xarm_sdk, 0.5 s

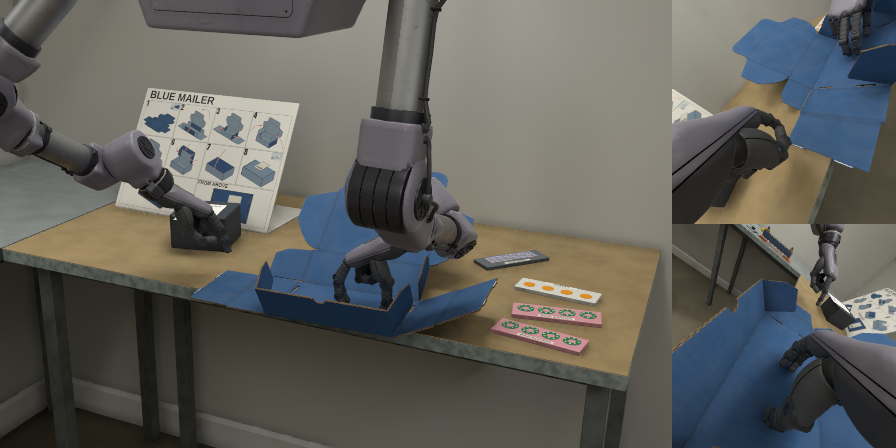R 246 -58 817, 1 1 -100, 8 100 1, 62, tips 16 11 124, 24 87 125, 5 89 125, -11 40 66, -27 38 59. L 237 290 855, -2 -1 -100, -85 53 1, 0, tips 33 -78 95, 26 -110 122, 5 -41 64, -11 -38 58, -27 -36 55. Base. Camera -984 -604 1415, 85 42 -32, 44 -90 1
right.set_servo_cartesian([245.9, -57.9, 817.3, 179.4, 0.3, 175.4])
right.set_gripper_position(549)
right.move_thumb(15.6, 10.8, 124.0)
right.move_index(24.2, 87.1, 125.4)
right.move_middle(5.0, 88.6, 125.4)
right.move_ring(-11.3, 40.0, 66.3)
right.move_little(-27.1, 37.7, 59.3)
left.set_servo_cartesian([237.3, 289.5, 854.8, 179.5, -0.9, -121.7])
left.set_gripper_position(0)
left.move_thumb(32.6, -78.1, 94.6)
left.move_index(26.4, -109.8, 121.7)
left.move_middle(5.0, -40.5, 63.9)
left.move_ring(-11.3, -37.7, 58.4)
left.move_little(-26.8, -36.2, 54.8)
base.move(0.0, 0.0, 0.0)

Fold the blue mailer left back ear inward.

right.set_servo_cartesian([243.5, -60.4, 810.5, 179.3, 0.2, 175.6])
right.set_gripper_position(620)
right.move_thumb(14.7, 1.7, 124.6)
right.move_index(24.0, 86.0, 125.3)
right.move_middle(5.0, 86.1, 125.5)
right.move_ring(-11.3, 40.0, 66.4)
right.move_little(-27.1, 37.7, 59.4)
left.set_servo_cartesian([242.7, 285.8, 855.2, 179.5, -1.2, -121.9])
left.move_thumb(32.7, -77.4, 95.0)
left.move_index(26.3, -110.6, 120.9)
left.move_middle(5.0, -40.6, 63.7)
left.move_ring(-11.2, -37.8, 58.3)
left.move_little(-26.7, -36.2, 54.9)
base.move(0.0, -0.1, 0.0)
